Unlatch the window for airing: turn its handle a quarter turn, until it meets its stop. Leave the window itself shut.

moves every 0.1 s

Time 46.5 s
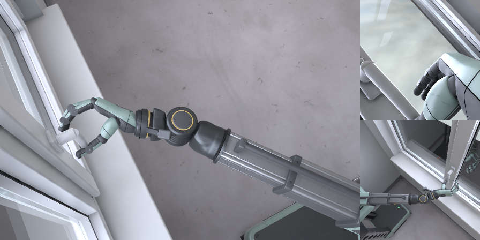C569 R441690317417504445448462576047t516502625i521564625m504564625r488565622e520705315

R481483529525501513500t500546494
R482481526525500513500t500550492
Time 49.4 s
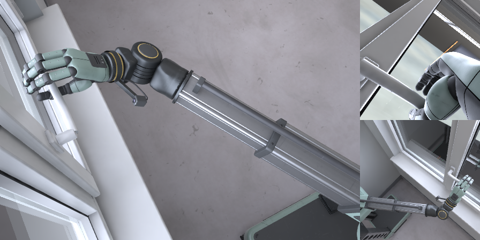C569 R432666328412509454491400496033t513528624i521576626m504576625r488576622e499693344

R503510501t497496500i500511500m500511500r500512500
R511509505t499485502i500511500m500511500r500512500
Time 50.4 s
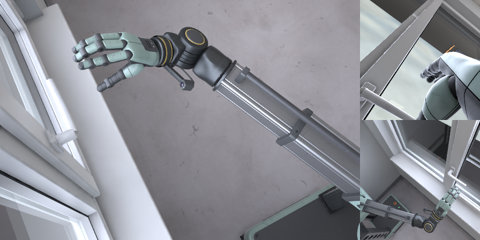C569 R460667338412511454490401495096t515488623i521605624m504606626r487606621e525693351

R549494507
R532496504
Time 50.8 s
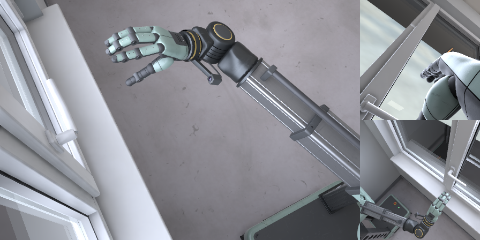C569 R472666340412511454490401495096t515488623i521605624m504606626r487607621e537693352

hold
hold
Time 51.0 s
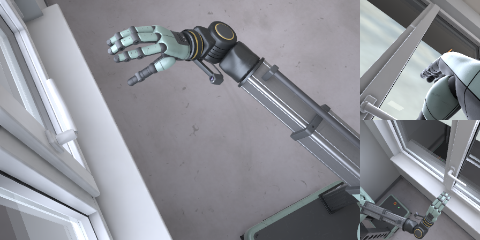C569 R473665340412511454490401495096t515488623i521605624m504606626r487607621e537692353

hold
hold
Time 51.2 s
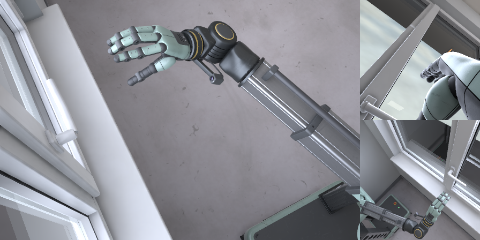C569 R473665340412511454490401495096t515488623i521605624m504606626r487607621e537692353

hold
hold
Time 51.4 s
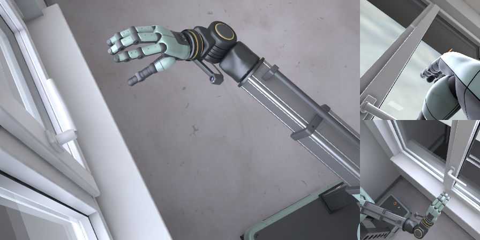C569 R473665340412511454490401495096t515488623i521605624m504606626r487607621e537692353

hold
hold
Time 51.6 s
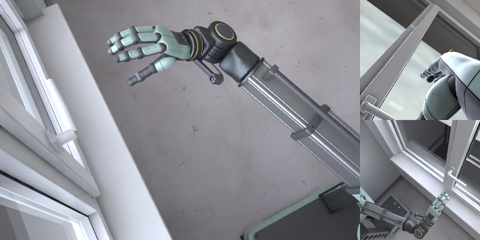C569 R473665340412511454490401495096t515488623i521605624m504606626r487607621e537692353

done
